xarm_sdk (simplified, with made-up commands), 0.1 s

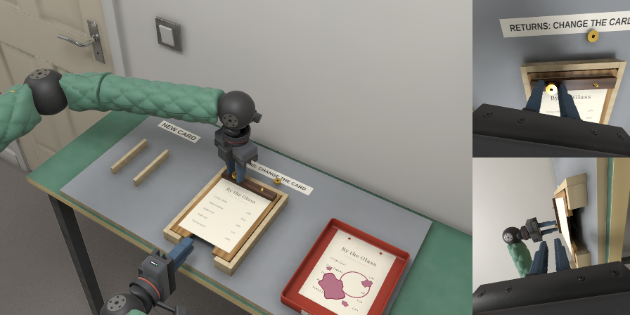R 657 -69 93, 94 34 -4, -4 -1 -100, 13. L 886 59 77, 0 0 -100, 7 -100 0, 27. Base. Camera 331 -679 1026, 43 57 -69, 80 -60 0
right.set_servo_cartesian([656.6, -69.5, 93.2, -92.2, 0.1, -69.8])
right.set_gripper_position(103)
left.set_servo_cartesian([885.8, 58.7, 76.9, -179.9, 0.2, 3.8])
left.set_gripper_position(212)
base.move(0.0, 0.0, 0.0)

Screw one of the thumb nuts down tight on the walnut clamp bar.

right.set_servo_cartesian([656.6, -69.7, 93.3, -92.2, 0.1, -69.8])
left.set_servo_cartesian([885.6, 58.6, 76.8, -180.0, 0.0, 33.1])
